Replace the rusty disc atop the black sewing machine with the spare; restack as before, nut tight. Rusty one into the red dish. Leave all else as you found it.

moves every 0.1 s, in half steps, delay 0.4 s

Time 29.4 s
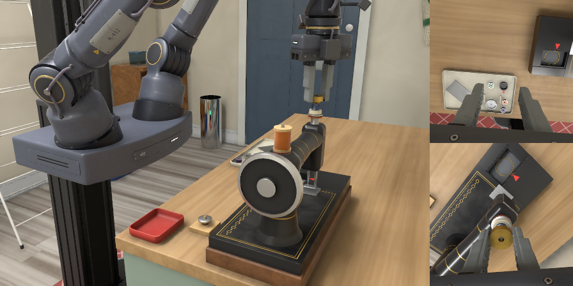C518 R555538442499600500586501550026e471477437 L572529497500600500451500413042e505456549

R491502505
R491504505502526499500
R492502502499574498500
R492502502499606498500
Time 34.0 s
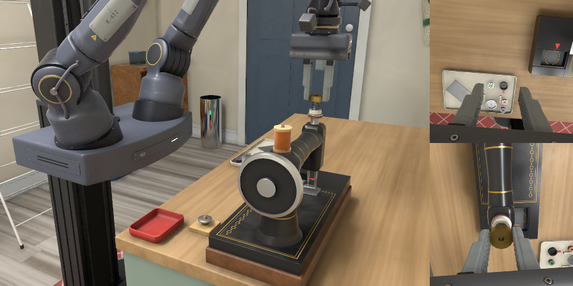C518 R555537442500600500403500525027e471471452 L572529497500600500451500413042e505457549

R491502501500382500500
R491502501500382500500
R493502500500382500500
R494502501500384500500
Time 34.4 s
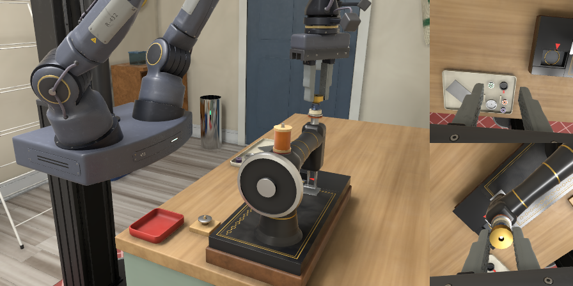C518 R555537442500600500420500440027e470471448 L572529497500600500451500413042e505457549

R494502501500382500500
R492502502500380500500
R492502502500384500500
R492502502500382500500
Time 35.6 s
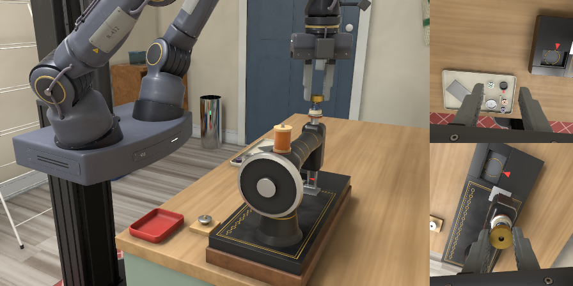C518 R555537442500600500598500518027e471476438 L571529497500600500451500413042e505457549

R492502502500458500500
R492502502500490500500
R492502502500498500500
hold
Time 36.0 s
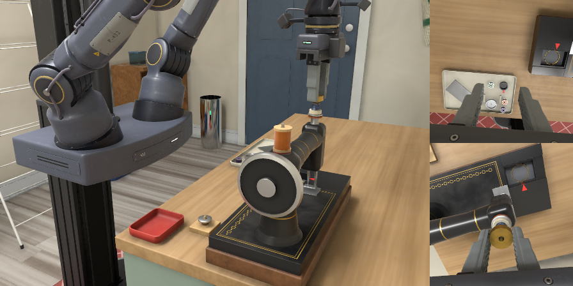C518 R555537442500600500553500585027e471478436 L571529497500600500451500413042e505457549

hold
R492504502500526500500e540548509
R492504502500574500500
R492504502500608500500
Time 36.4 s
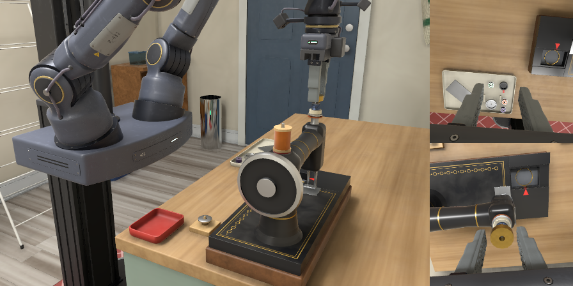C518 R555537442500600500549500587037e471478436 L571529497500600500451500413042e505457549

R493500504500616500500
R493500504500616500500
R492502502500618500500
R490504503500618500500
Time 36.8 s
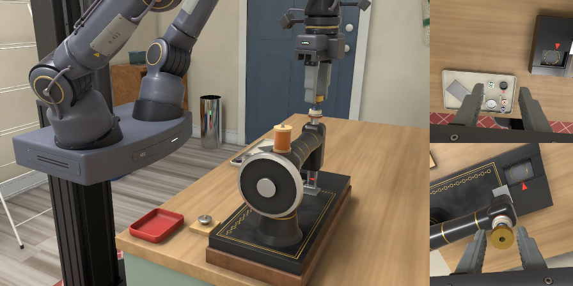C518 R555538442500600500584500554037e471477437 L571529497500600500451500413042e505457549

R492504502498618501500
R492502502498618501500
R490502503500618500500
R489504502500616500500
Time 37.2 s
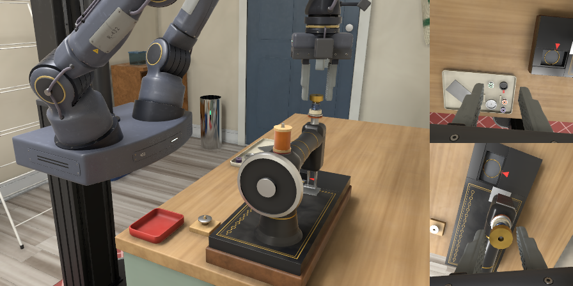C518 R555537442500600500595500469037e471475440 L571529497500600500451500413042e505457549

R492504502500618500500
R492504502500618500500e544546511
R492502502500616500500e543546509
R492502502498620501500e543546514
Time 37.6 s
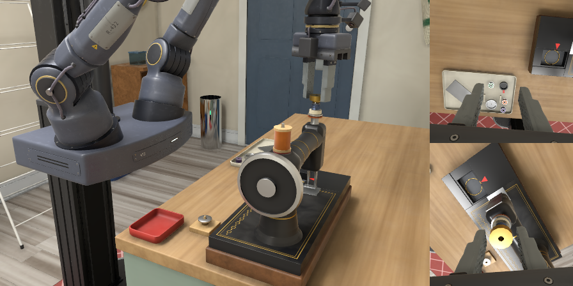C518 R554537442500600500535500406037e470473443 L571529497500600500451500413042e505457549

R494502501498618501500
R494502501500616500500
R492502502499616498500
R489502502499620498500
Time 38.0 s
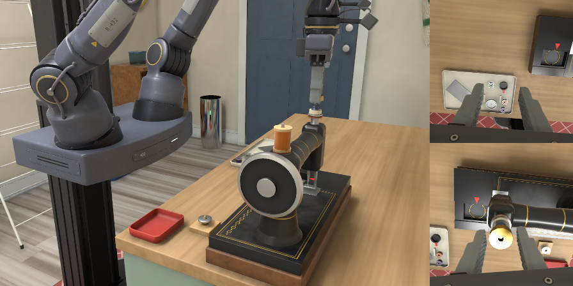C518 R555537442500600500448500414037e471472446 L571529497500600500451500413042e505457549

R492502502500618500500
R494502501500620500500
R494502501499616498500
R494502501497618499500
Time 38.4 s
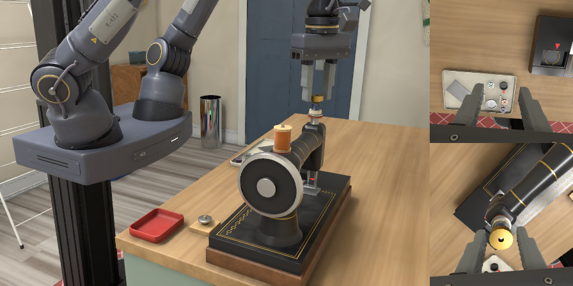C518 R554537442500600500401500486037e470471449 L571529497500600500451500413042e505456549

R492500502500618500500
R492502502500592500500
R493500500499544498500
hold
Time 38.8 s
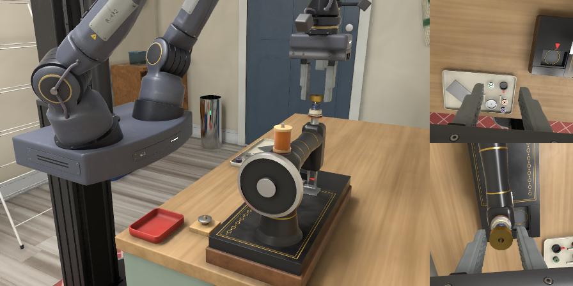C518 R555537442500600500427500568037e471470454 L571529497500600500451500413042e505456549

hold
hold
hold
hold
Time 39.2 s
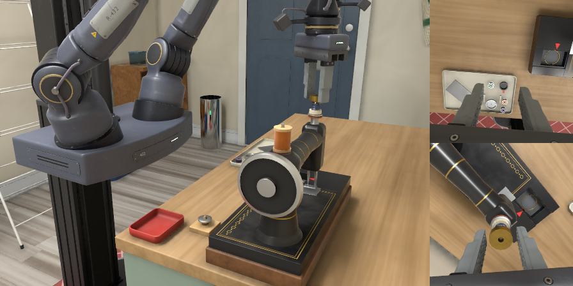C518 R555537442500600500462500592037e471470456 L571529497500600500451500413042e505456549

hold
hold
R492502502500500500495
R492502502500500500482
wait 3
R494502501498492501500
R494500501500452500500
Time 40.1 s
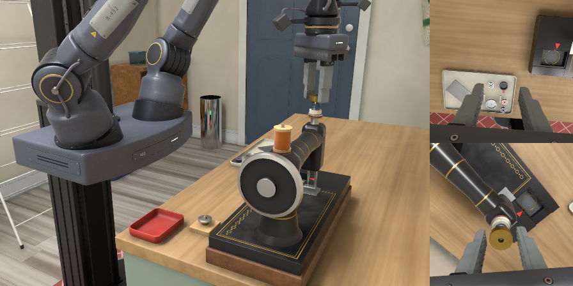C518 R554537442500600500461500592028e471470455 L571529497500600500451500413042e505456549

R494500501500408500500
R492502502500386500500
R492502502500378500500
R492502502502380499500
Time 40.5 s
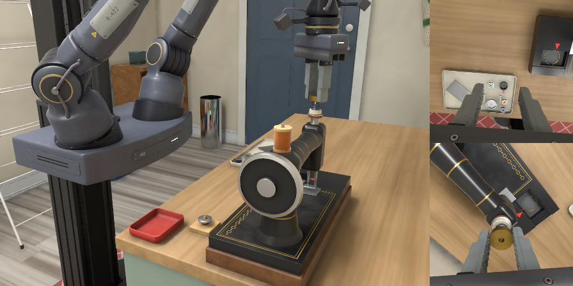C518 R554537442499600500447500585027e471470455 L571529497500600500451500413042e505456549

R492502502503380501500
R492502502501380502500
R490502503500382500500
R490502503500382500500
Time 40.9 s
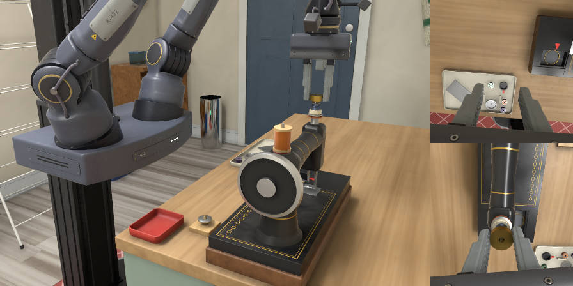C518 R555537442500600499401500514027e471470451 L572529497500600500451500413042e505456549

R490502503501382502500
R490502503501380502500
R489502502500382500500
R489502502500380500500
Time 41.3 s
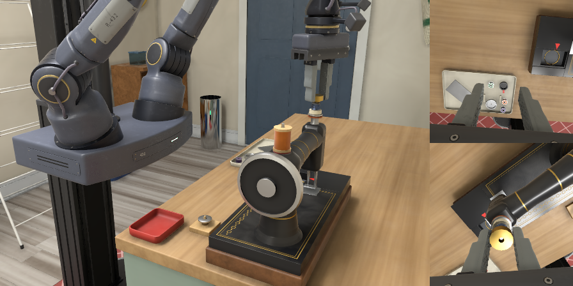C518 R555537442500600500427500432027e470471448 L572529497500600500451500413042e505456549

R489502502501382502500
R489502502501384502500
R489502502500382500500
R489502502500382500500
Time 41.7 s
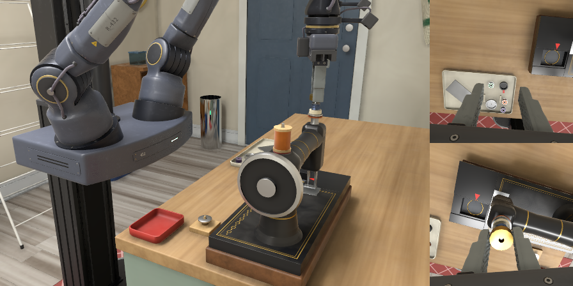C518 R555537442500600500509500400027e470473444 L572529497500600500451500413042e505456549

R490500499498382501500
R490500499500382500500e543560491
R490500499500384500500e542558492
R491500501500382500500e542556496
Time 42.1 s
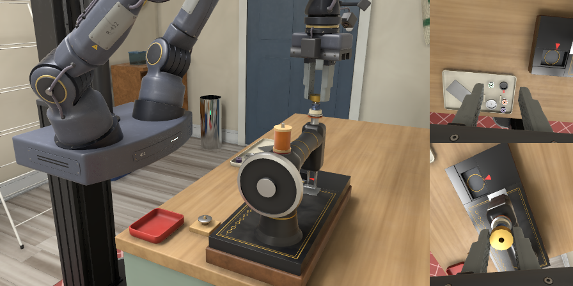C518 R555537442500600500583500444027e470474441 L572529497500600500451500413042e505456549

R491500501499380498500
R493500500499380498500
R493500500500390500510
R493500500500434500509
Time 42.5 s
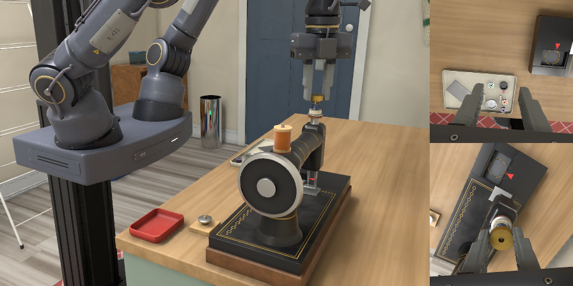C518 R555537442500600500596500529027e471477437 L572529497500600500451500413042e505457549

R493500500499476498500
hold
R492502502500500500500
hold
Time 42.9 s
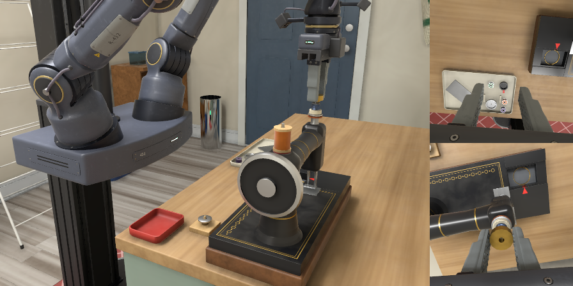C518 R554537442499600500551500586027e471479435 L571529497500600500451500413042e505457549

R493504504500508500500
R493504504500550500500
R492502502500594500500
R492500502499614498500
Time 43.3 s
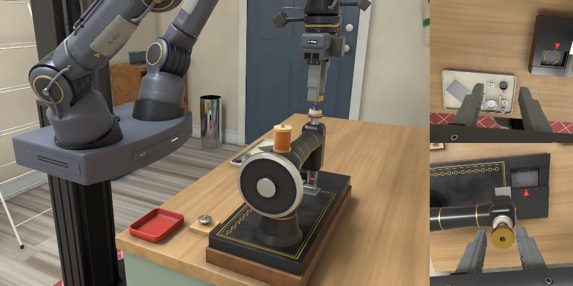C518 R554537442500600500549500587036e471478435 L571529497500600500451500413042e505457549

R493502504499616498500
R493502504500618500500
R494502501500618500500
R494502501500616500500
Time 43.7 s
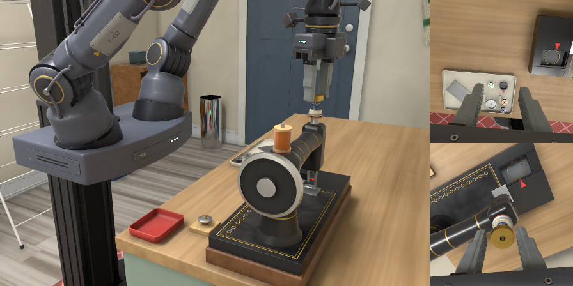C518 R554537442500600500589500545036e471477437 L571529497500600500451500413042e505457549

R492502502500618500500
R490502503498616501500
R490504503498616501500
R492504502500616500500e544546511
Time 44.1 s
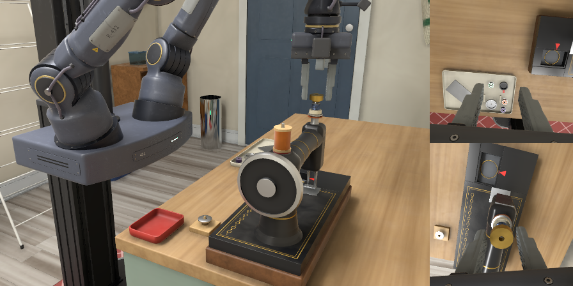C518 R555537441500600500591500458036e470475440 L571529497500600500451500413042e505457549

R492504502500618500500e543548509
R491504501500620500500
R492504502500620500500
R492502502500618500500
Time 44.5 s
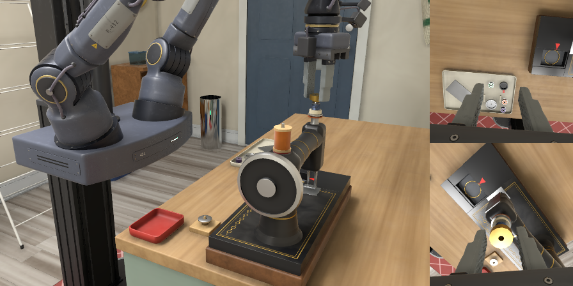C518 R555537442500600500525500403036e470473443 L571529497500600500451500413042e505456549

R492502502500616500500
R492502502498618501500
R492502502498616501500
R492502502499618498500
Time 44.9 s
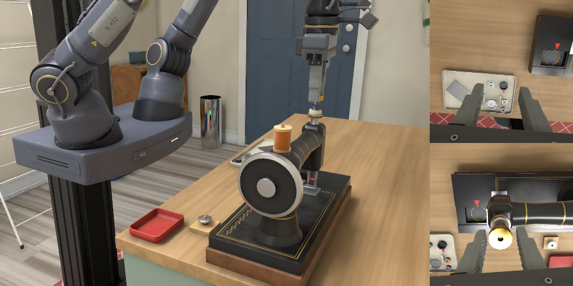C518 R554537442500600500440500420036e470472446 L571529497500600500451500413042e505457549

R492502502499618498500
R492502502499618498500
R494502501500618500500
R494500501500616500500
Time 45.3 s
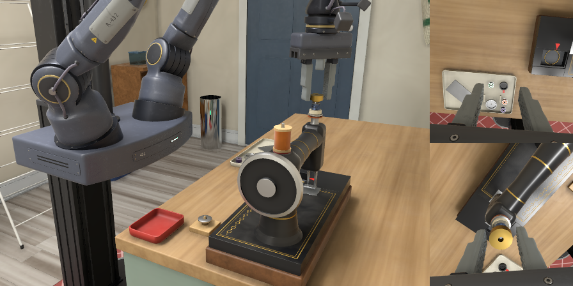C518 R554537442500600500400500497036e471471450 L572529497500600500451500413042e505457549

R494500501497610499500
R493502500497570499500
R492502502500522500500
R493502500500504500500
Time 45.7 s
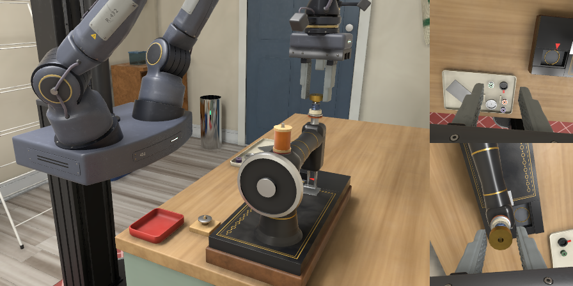C518 R555537442500600500435499576036e471470454 L571529497500600500451500413042e505457549

hold
R491502501500500500496
hold
R493502500499500498483
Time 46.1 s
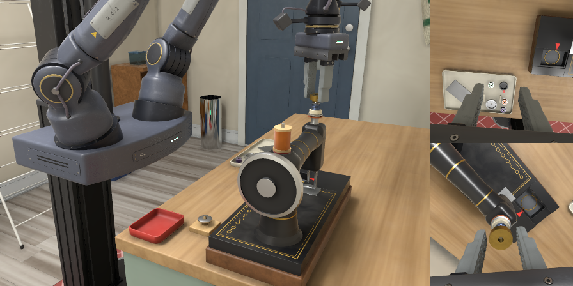C518 R555537442500600500462500592036e471470456 L571529497500600500451500413042e505457549

hold
hold
hold
R494502501500492500500
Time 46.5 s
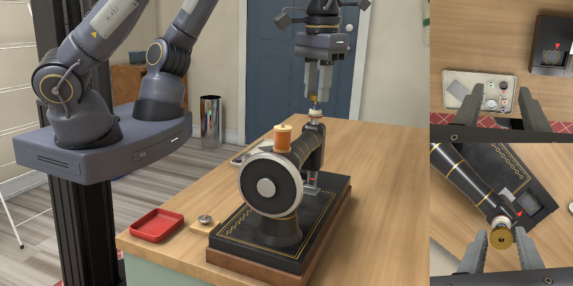C518 R555537442500600500462500592027e471470456 L571529497500600500451500413042e505457549

R494502501500450500490
R494502501500406500500
R494502501500386500500
R494502501500382500500
R492502502500382500500
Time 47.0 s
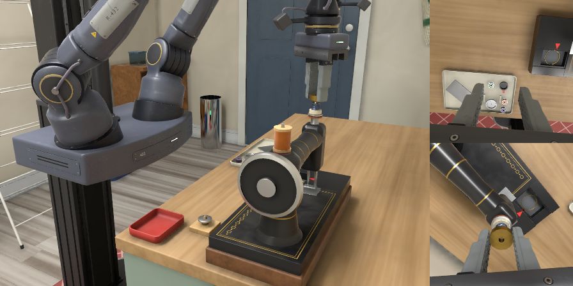C518 R555537442500600500455500589027e471470455 L571529497500600500451500413042e505457549

R492502502500382500500e538554470
R492502502500382500500
R492502502500382500500
R492502502501382502500
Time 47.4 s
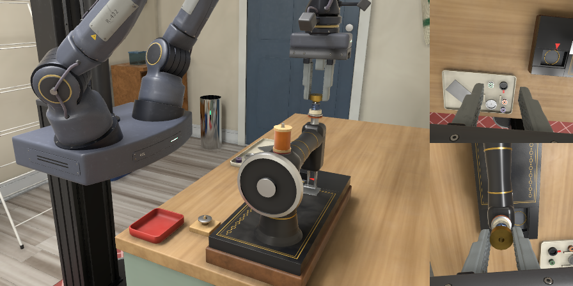C518 R555537442500600500403500525027e471471452 L571529497500600500451500413042e505457549

R491502501501384502500
R491502501500384500500
R491502501500382500500
R491502501500380500500
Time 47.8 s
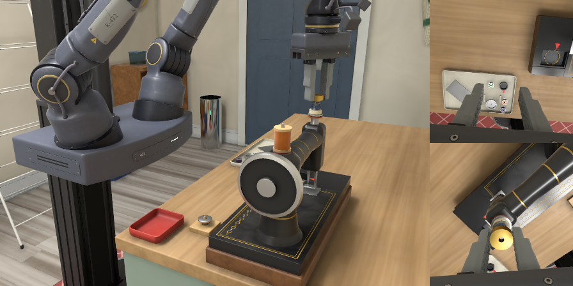C518 R555537442500600499421500439027e471472447 L572529497500600500451500413042e505456549

R491502501500382500500
R491502501500382500500
R491502501500382500500
R491502501500384500500
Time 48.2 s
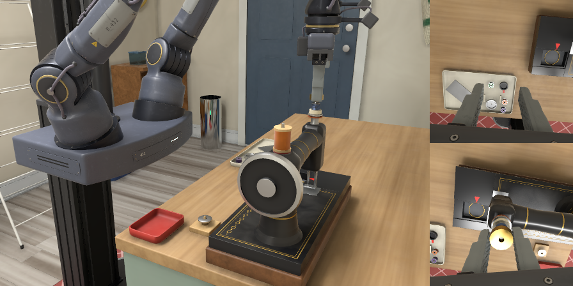C518 R555537442500600500497500400027e470473443 L572529497500600500451500413042e505456549

R491502501500382500500
R491502501500380500500
R493502500500382500500
R493500500500384500500
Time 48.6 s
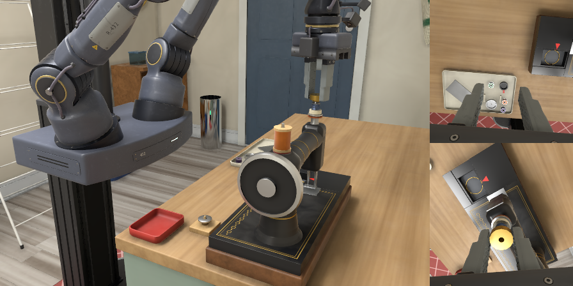C518 R555537442500600500576500435027e470475440 L572529497500600500451500413042e505456549

R493498500500382500500
R493498500499382498500
R491500501499388498500
R491500501500430500500
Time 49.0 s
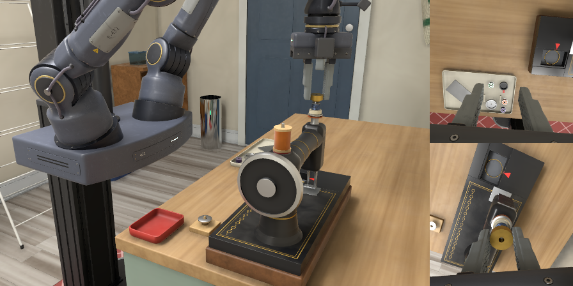C518 R555537442500600500598500519027e471477438 L571529497500600500451500413042e505456549

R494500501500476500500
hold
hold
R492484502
